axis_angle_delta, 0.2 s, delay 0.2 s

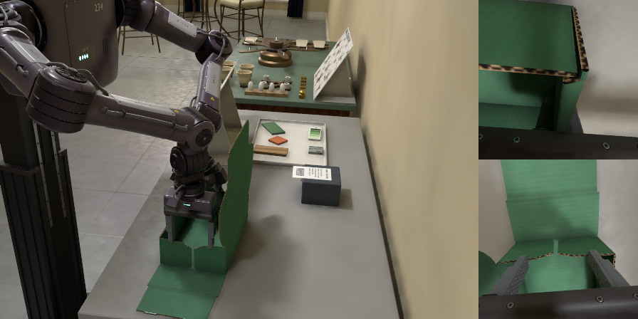R 442 -121 866, 0 1 -100, -99 -16 0, 85. L 430 123 809, 47 7 -88, -16 99 0, 9. Base. Camera 885 -995 1546, -32 84 -44, 93 36 2

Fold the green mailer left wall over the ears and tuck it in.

right position: -0.1 -0.3 -1.2; rotation: -0.74 0.67 -0.02 0.3; gripper: 8.6
left position: 0.1 0.2 -1.6; rotation: -0.25 0.95 -0.17 0.3; gripper: 2.4
base: 0.0 0.0 0.0
